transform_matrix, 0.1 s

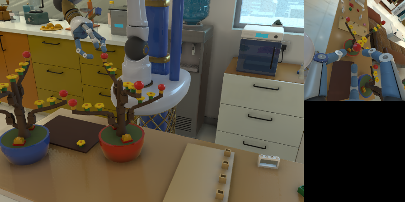R 366 -11 326, 30 75 -59, 95 -29 10, 45, tips 0 -31 146, 26 15 146, -26 15 147. Base. Camera 1198 559 585, -84 -35 -42, -39 92 1
matrix: 0.098 0.950 0.297 0.366 0.594 -0.295 0.749 -0.011 0.799 0.103 -0.593 0.326; gripper: 0.045; thumb: 0.000 -0.031 0.146; index: 0.026 0.015 0.146; middle: -0.026 0.015 0.147
base: 0.000 0.000 0.000

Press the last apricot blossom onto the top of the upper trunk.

matrix: 0.018 0.959 0.283 0.379 0.659 -0.224 0.718 -0.033 0.752 0.173 -0.636 0.308; thumb: 0.000 -0.031 0.147
